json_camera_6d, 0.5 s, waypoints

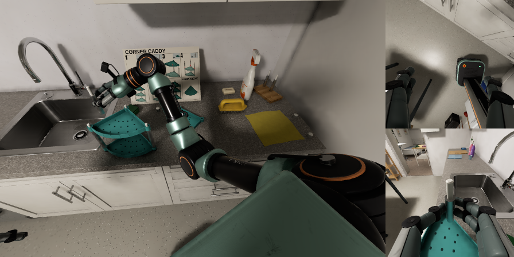R -334 -97 535, -88 39 25, -14 -74 65, 10, tips 0 -14 145, 12 14 146, -12 13 146. L -471 281 331, 0 67 74, 85 -39 35, 126, tips 0 75 145, 12 -74 147, -12 -74 147. Base. Head -32 48. Camera 594, 0 -67 -74
{"right": {"position": [-0.334, -0.097, 0.535], "rotation": [-0.445, -0.544, -0.712, -0.140, -0.743, 0.655], "gripper": 0.010, "thumb": [0.000, -0.014, 0.145], "index": [0.012, 0.014, 0.146], "middle": [-0.012, 0.013, 0.146]}, "left": {"position": [-0.471, 0.281, 0.331], "rotation": [-0.529, -0.631, 0.568, 0.849, -0.393, 0.354], "gripper": 0.126, "thumb": [0.000, 0.075, 0.145], "index": [0.012, -0.074, 0.147], "middle": [-0.012, -0.074, 0.147]}, "base": [0.000, 0.000, 0.000], "head": [-0.558, 0.837]}

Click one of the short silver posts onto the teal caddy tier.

{"right": {"position": [-0.389, -0.070, 0.526], "rotation": [-0.396, -0.453, -0.799, -0.438, -0.671, 0.598], "gripper": 0.000, "thumb": [0.000, 0.012, 0.131], "index": [0.012, -0.009, 0.135], "middle": [-0.012, -0.008, 0.136]}, "left": {"position": [-0.472, 0.281, 0.331], "rotation": [-0.529, -0.631, 0.568, 0.849, -0.393, 0.354], "gripper": 0.126, "thumb": [0.000, 0.075, 0.145], "index": [0.012, -0.074, 0.147], "middle": [-0.012, -0.074, 0.147]}, "base": [0.000, -0.001, 0.000], "head": [-0.541, 0.839]}
